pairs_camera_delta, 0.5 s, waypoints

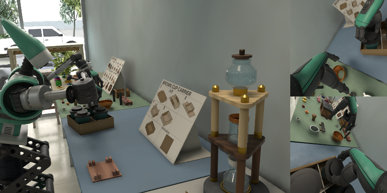R -303 41 1645, 3 97 25, 30 -25 92, 50, tips 15 13 125, 24 78 125, 6 78 126, -10 42 56, -22 42 51. L -341 -57 1833, 3 97 25, -97 -4 26, 96, tips 15 9 124, 24 -102 126, 7 -103 125, -10 -40 66, -22 -39 59. Base. Camera 557, -4 -97 -25

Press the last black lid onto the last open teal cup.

R: position x=+0 y=+13 z=+4 rotation rx=-0.2 ry=-0.1 rz=+0.1 grip=-15 thumb thumb_x=+1 thumb_y=+12 thumb_z=-1 index index_x=+0 index_y=-6 index_z=-1 middle middle_x=+0 middle_y=-6 middle_z=-1 ring ring_x=+0 ring_y=+0 ring_z=+0 little little_x=+0 little_y=+0 little_z=+0 | L: position x=+0 y=+0 z=+0 grip=-1 thumb thumb_x=+0 thumb_y=+0 thumb_z=+0 index index_x=+0 index_y=-1 index_z=+0 middle middle_x=+0 middle_y=+0 middle_z=+0 ring ring_x=+0 ring_y=+0 ring_z=+0 little little_x=+1 little_y=+0 little_z=-1 | base forward=+0 left=+0 turn_left=+0.0
